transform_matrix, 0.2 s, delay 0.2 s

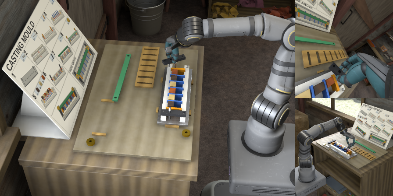R 396 -148 110, 1 0 -100, 47 -88 0, 14, tips 13 25 104, 20 51 105, 5 51 105. Base. Camera 360 1114 1112, 7 -72 -69, -100 -9 -1
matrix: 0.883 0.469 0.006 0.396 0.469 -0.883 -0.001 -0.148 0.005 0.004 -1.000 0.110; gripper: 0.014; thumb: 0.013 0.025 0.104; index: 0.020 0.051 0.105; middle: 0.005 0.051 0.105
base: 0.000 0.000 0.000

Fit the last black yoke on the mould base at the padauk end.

matrix: 0.991 0.135 0.004 0.385 0.135 -0.991 -0.006 -0.167 0.003 0.006 -1.000 0.110; gripper: 0.000; thumb: 0.015 0.040 0.099; index: 0.019 0.043 0.103; middle: 0.005 0.044 0.102
